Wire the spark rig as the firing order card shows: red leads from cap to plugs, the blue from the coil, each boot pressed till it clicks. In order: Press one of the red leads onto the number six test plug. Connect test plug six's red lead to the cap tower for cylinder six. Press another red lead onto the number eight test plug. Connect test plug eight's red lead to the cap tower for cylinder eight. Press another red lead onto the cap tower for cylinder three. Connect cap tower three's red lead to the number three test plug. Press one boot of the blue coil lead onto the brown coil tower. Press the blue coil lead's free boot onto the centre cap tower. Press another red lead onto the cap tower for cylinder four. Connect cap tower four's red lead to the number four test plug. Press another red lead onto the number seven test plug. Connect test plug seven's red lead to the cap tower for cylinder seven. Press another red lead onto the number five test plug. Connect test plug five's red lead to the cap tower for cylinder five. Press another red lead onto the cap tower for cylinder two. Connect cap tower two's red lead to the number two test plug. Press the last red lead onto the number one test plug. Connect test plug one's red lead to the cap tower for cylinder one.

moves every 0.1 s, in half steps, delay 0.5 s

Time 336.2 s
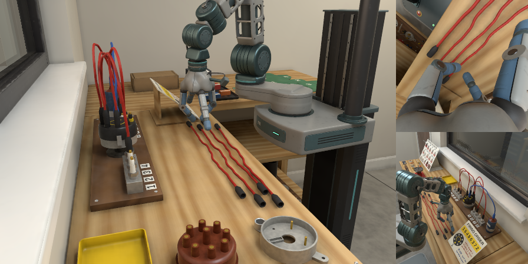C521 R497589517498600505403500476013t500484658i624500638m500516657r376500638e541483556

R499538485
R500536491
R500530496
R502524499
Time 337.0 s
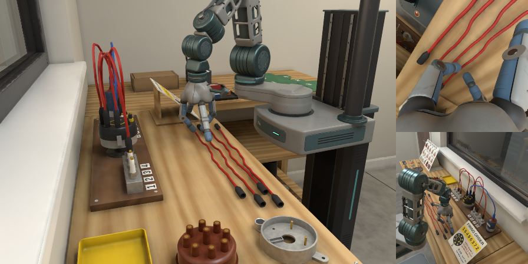C521 R497597514499600506403500475013t500484658i624500638m500516657r376500638e535485549

hold
Rt500505500m500496500
Rt500505500m500496500
Rt500505500m500496500
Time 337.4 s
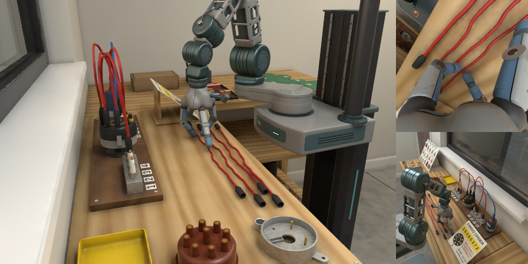C521 R497601514499600506403500475013t500484657i624500638m500516657r376500638e533485547

Rt500505500m500496500
Rt500505500m500495500
Rt500506500m500494500
Rm500493499
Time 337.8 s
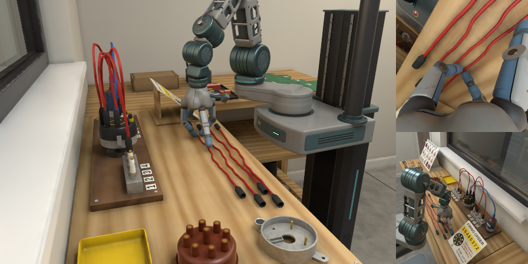C521 R497601514499600505403500475004t500489657i624500638m500512657r376500638e533485547

Rt500505498m500491498
Rt500508496i499500500m500491495r501500501
Rt500511494i497500503m500486492r506500505
Rt500513493i493500506m500484491r507500506
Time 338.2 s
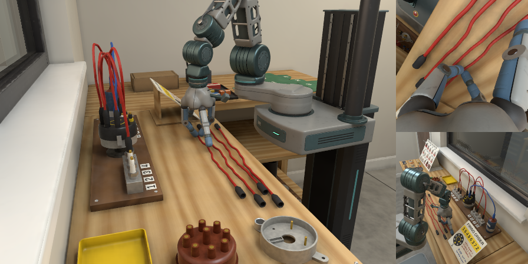C521 R497601514499600505403500475000t500493659i624500638m500510658r376500638e534485548

Rr507500506
R495498498500496500500i493500505r507500505
R487484491500492500500i493500505r507500505
R474470479500490500500i493500505r507500505
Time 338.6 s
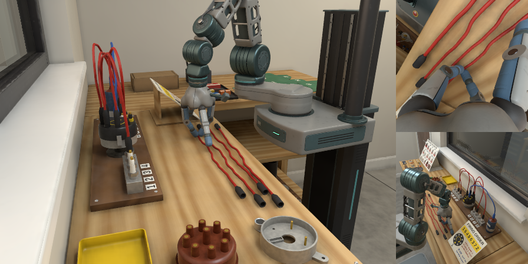C521 R497600514499600505403500475000t500493660i624500638m500509660r376500638e534485548

R463466469500488500500i493500505r507500505
R453474458500486500500i493500505r507500505
R446490453500484500500i493500504r507500504
R447508454500484500500i493500504r506500503
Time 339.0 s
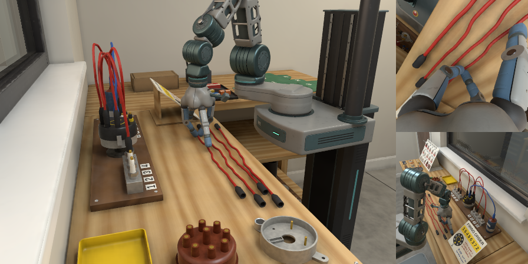C521 R497600514499600505403500474000t500494660i617500644m500509660r384500645e534485548

R455524462500484500500
R467532472500486500500i495500503r505500502
R478532482499490503500i496500502r505500502
R489522490499492503500t500509494i499500500m500486492r501500500
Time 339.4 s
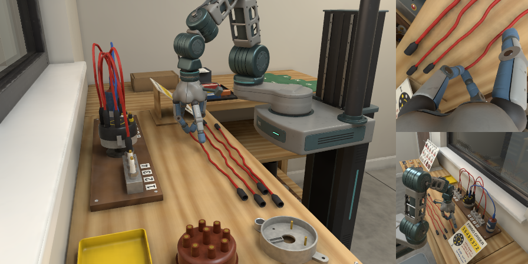C521 R489594507498600505406500466000t500495659i608500650m500509660r392500651e531486545

R496510497t500498497i511500494m500497495r489500494
Rt500485500i515500491m500510498r480500488
Rt500483499i515500490m500515499
Rt500483499i510500492m500514500r486500490
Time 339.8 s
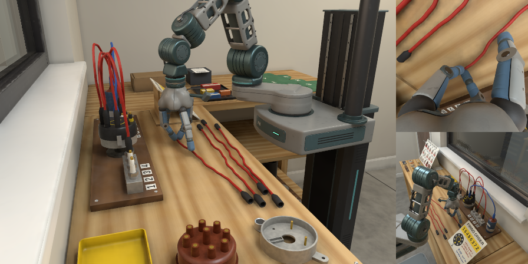C521 R480598499499600505411501455000t500495659i602500654m500510660r399500654e522489536

Rt500487499i507500494m500510500r491500492
Rt500492500i506500495m500507501
Rt500498501i506500495m500503501
Rt500504500i503500497m500495499r500500499
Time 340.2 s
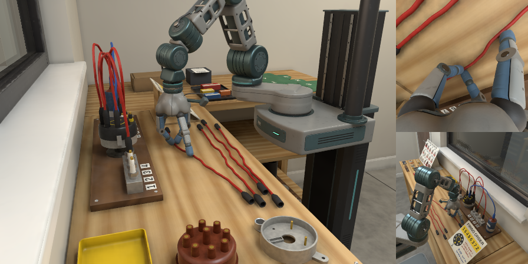C521 R478601498497600504412500452001t500491657i609500650m500510657r391500650e520490534

Rt500508498i498500502m500490496r504500504
R500492500t500508497i493500506m500489496r507500506
R500474500t500505498m500493497r507500505
R492460511500502500500i493500505m500497499r507500505
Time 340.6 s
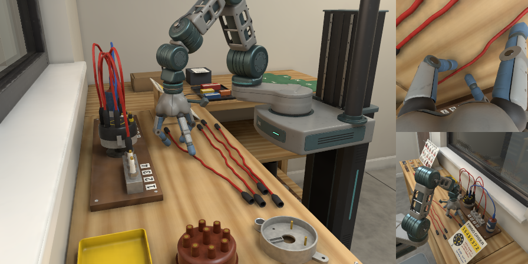C521 R478601498497600505412500452032t500472656i620500642m500523656r377500639e520490534

R480456527502506499500t500496503i506500494m500510504r493500494
R467460547501508497500i508500493r492500494e503500534
R456468561503508496500i508500493r493500494e497502535
R453474569
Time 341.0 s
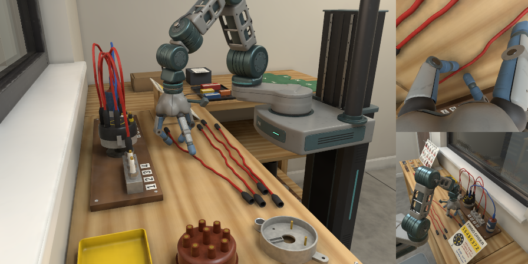C521 R478600498497600505412500452018t500479655i620500642m500515654r380500642e521490534

R454478566503496501500
R461480558501492502500t500502499m500498499
R467482547500490504500t500505498i497500503m500493497r502500502
R479490530500492504500t500501500i500500501m500499500r500500499
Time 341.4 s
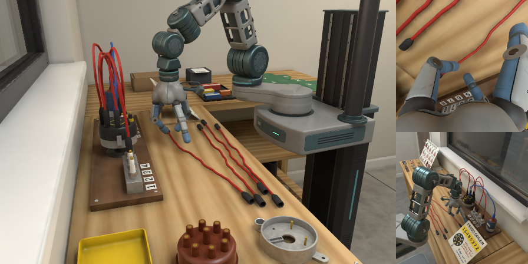C521 R474592503498600505411501455023t500478657i620500641m500520656r379500641e523489539

R491496513t500502499i498500502m500496499r501500501
Rt500504498i493500506m500493497r505500504
Rt500499501i501500499m500501501r499500499
Rt500501500i500500499m500499500r501500500
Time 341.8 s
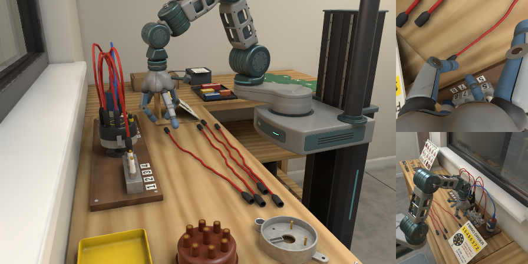C521 R465587517498600506411501454027t500477657i624500638m500523657r376500638e522489545

R504506498500502500500t500500501i502500498m500501500r499500499
R511520499499508498500t500498500i501500499m500503500r499500499
R521534501498512496500t500495501i503500498m500507502r498500498
R527542505498514496500t500494501m500508502r498500498
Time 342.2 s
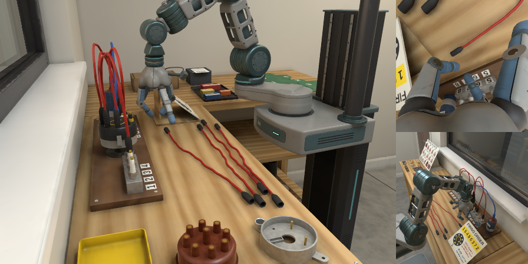C521 R462585522496600506413500451017t500481655i621500641m500517655r378500640e522489547

R528542507496512497500m500505502
R527540505496506500500
R520534506
R512528503
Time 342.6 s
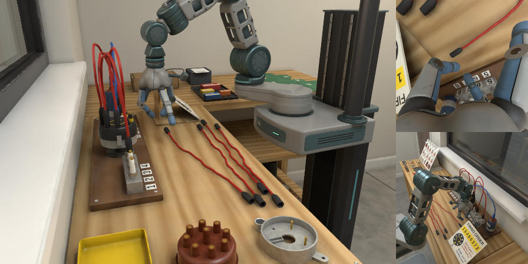C521 R463587521497600506412500453018t500481656i622500640m500517655r378500640e522489547

R505522502
R503516501
R503510501
R502506499500502500500
